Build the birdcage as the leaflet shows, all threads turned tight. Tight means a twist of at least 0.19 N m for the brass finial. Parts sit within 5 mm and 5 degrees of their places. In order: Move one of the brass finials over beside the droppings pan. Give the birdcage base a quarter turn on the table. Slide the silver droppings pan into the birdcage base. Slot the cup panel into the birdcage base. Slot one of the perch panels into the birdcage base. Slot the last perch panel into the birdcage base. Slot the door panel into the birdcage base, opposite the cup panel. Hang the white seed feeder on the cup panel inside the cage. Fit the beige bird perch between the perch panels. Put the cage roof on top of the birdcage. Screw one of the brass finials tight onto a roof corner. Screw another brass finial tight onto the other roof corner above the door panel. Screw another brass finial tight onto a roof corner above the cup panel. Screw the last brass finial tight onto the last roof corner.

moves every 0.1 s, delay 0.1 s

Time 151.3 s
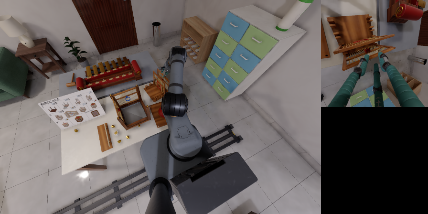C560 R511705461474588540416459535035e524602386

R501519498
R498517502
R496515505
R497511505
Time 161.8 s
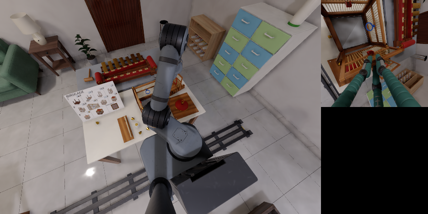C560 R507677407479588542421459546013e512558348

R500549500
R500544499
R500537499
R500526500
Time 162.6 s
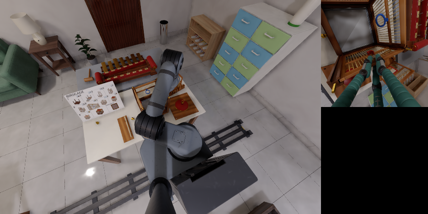C560 R507704407480588543421460546013e512585354

hold
hold
hold
hold
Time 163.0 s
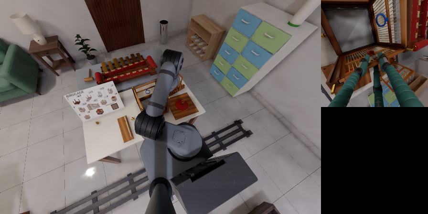C560 R507704407480588543421460546032e513585354

hold
hold
hold
hold
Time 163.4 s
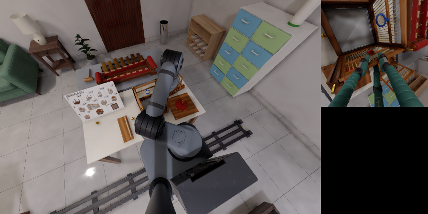C560 R507704407480588543421460546032e513585354

R500495500
R500488500500500500503
R501477502
R502468505
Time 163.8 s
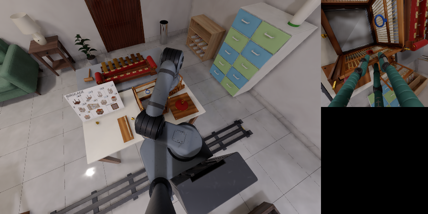C560 R507700407480588543421460546034e512583353

R504463518500499500500
R506463531500497500500
R509464543500496501500
R511465549500497501500e516481524
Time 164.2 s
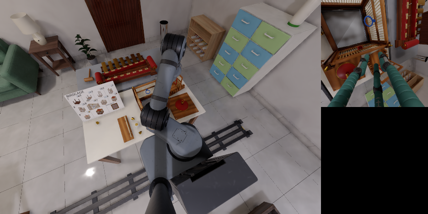C560 R509685417480588542420460544035e513570356

R511464551500497501500e517487521
R509463550500496501500e518493518
R509463550501496501500e517500516
R510464550501496501500
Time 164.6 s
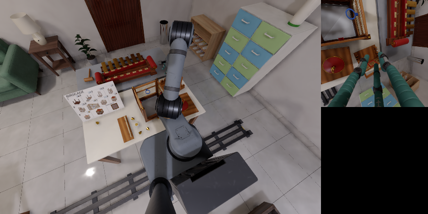C560 R513669438477588541418460540035e520564366

R509465549501497501500
R509469544501497500500
R507476533
R504484521501499501500
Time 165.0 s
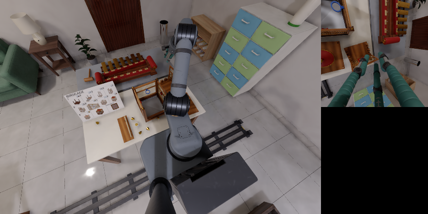C560 R518655458475588540416460537035e526569373

R501492511
hold
hold
hold
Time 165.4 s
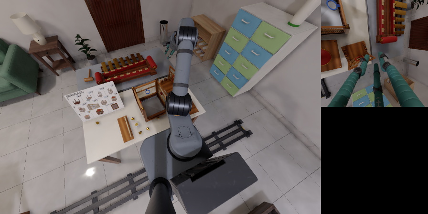C560 R518652462474588540416459536035e528573376

hold
B500494500
B500480500
B500464500
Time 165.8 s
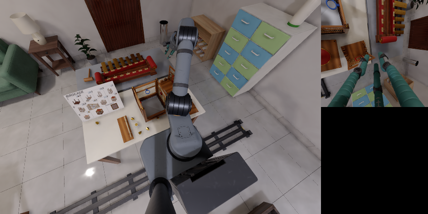C560 R519652462474588540416459536035e529572376

B501452500
B501448500
B500451500
B500460500
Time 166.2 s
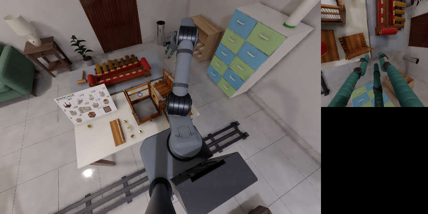C561 R518653461474588540416459536035e525573374

B500474500
hold
R497499499
hold
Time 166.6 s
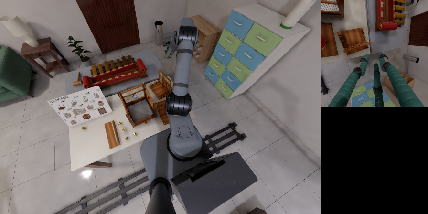C560 R518653461473588540416458536035e527573375

hold
hold
R504501501500500500500
hold
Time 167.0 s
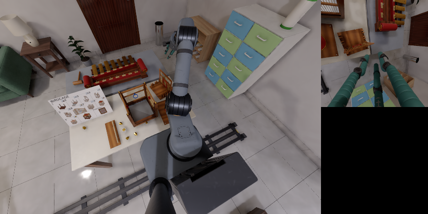C560 R518652462474588540416459536035e528572376

hold
hold
hold
R501501500
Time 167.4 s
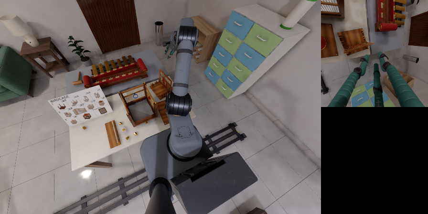C560 R518652462474588540416459536035e529572376

R500504500e500504500
R499509500e500510500
R499515500e500516500
R501520500e500520500
